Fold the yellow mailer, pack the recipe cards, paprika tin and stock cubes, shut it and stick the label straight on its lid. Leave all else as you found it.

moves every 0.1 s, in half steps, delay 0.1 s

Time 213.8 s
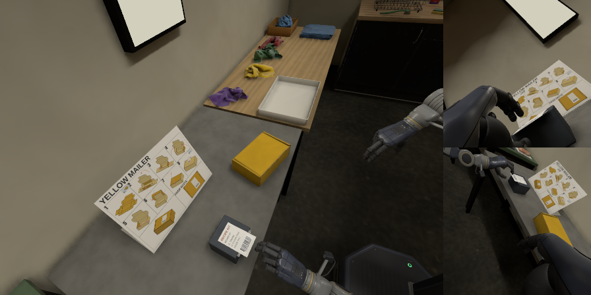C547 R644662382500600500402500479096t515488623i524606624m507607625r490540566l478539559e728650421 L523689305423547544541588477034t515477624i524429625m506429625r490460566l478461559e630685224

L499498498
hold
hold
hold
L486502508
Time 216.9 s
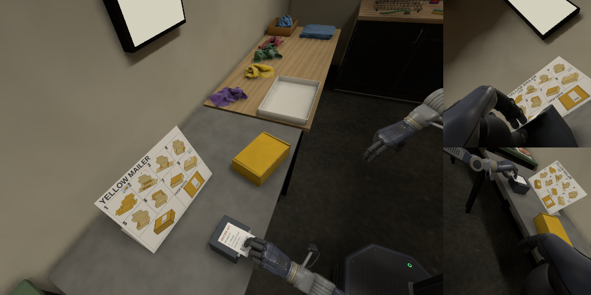C547 R644662382500600500402500479096t515488623i524606624m507607625r490540566l478539559e728650421 L513690311423547543541588477005t516463624i524443625m507442625r490460566l478461559e620680231

Lt499495500i499500500
Lt501491497i499504499m499505498
Lt503478490i497512496m499512495r500500497l501500498
Lt505468481i496519492m499518490
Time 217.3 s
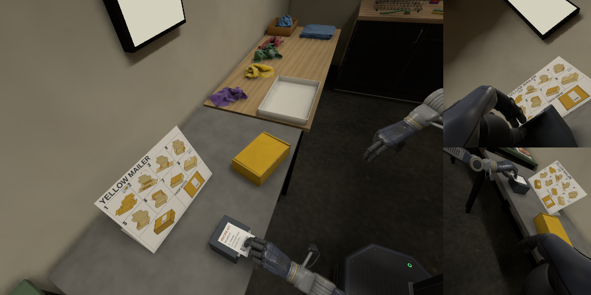C547 R644662382500600500402500479096t515488623i524606624m507607625r490540566l478539559e728650421 L513690311423547543541588477001t515458625i524443625m506442626r490460566l478461559e620681231

Lt504469481i496519491m499519489r500500497l501499497
Lt505469482i497520491m500519489r500500497
Li499520491l501500498
Lr500500497l500500498
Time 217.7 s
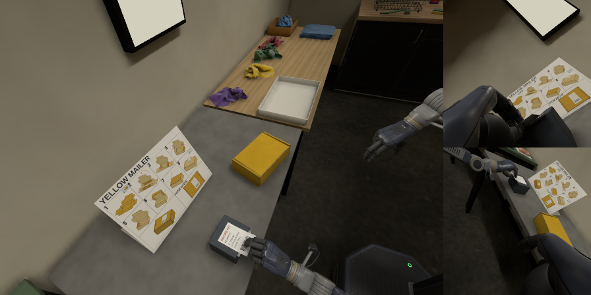C547 R645662382500600500402500479096t515488623i524606624m507607625r490540566l478539559e728650421 L513689312423546543540589477000t514454622i519444625m504444625r490460562l479460556e620680231

Lt504470483l500500498
Lt503470482i496519491r500499497l500500498
hold
Lr500499498l500499498
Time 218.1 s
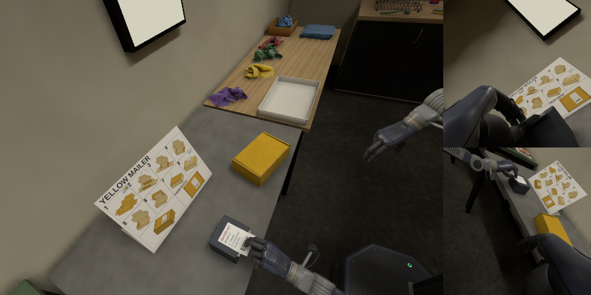C547 R644662382500600500402500479096t515488623i524606624m507607625r490540566l478539559e728650421 L513689311422546543540589478000t516455623i522445625m507444625r490460559l479460554e620680231

hold
Lt504470483i502520491r500499498
hold
hold
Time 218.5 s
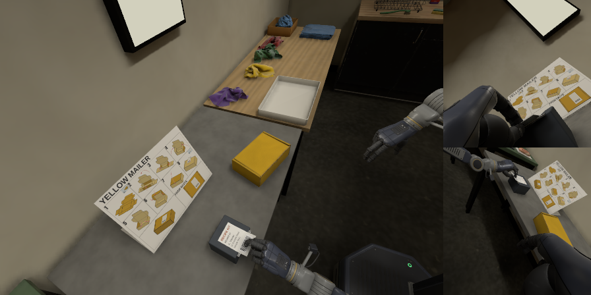C547 R644662382500600500402500479096t515488623i524606624m507607625r490540566l478539559e728650421 L513689311422546543540589477000t515455623i521445625m507444625r490458557l478459552e620680231

L502504499i497518491r499499499l500499499
hold
L501498502
L496490501t502470483i500519491r500499500
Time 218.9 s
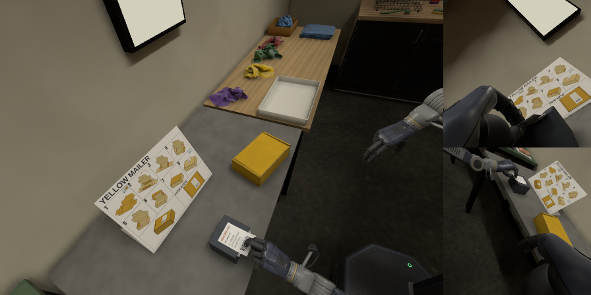C547 R644662382500600500402500479096t515488623i524606624m507607625r490540566l478539559e728650421 L513689311422546543540589477000t515455623i520445625m507444625r490458556l478458551e620680231

L498484501
L503478497
L510472493i501520490e511506495
L517468488e517510493
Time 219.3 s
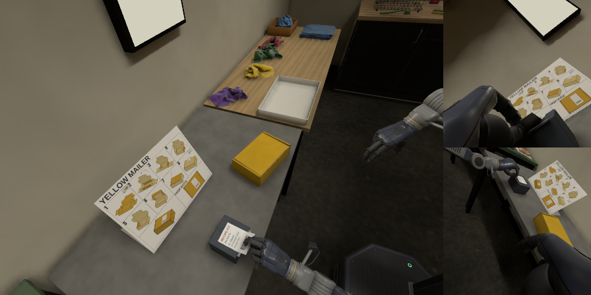C547 R644662382500600500402500479096t515488623i524606624m507607625r490540566l478539559e728650421 L512686312423547543541588477000t514455623i518445624m506446624r490457556l478458551e620681231

L521468487
L523466487t502471483i498518492
L524466489
L522466491
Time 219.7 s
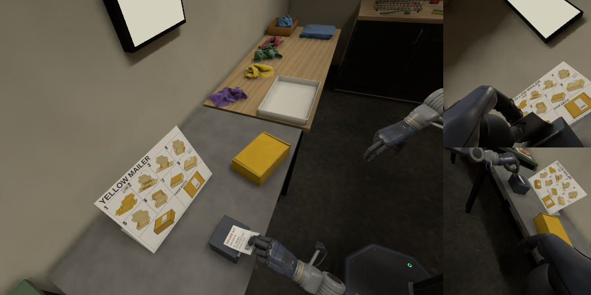C547 R644662382500600500402500479096t515488623i524606624m507607625r490540566l478539559e728650421 L516679309423547543541588477000t515455623i522446625m507446624r490457556l478458551e626685231

L521464494502502501500e544544564
L526460488e545540574
L530452483500500500500e538530564
L529438479e520516546
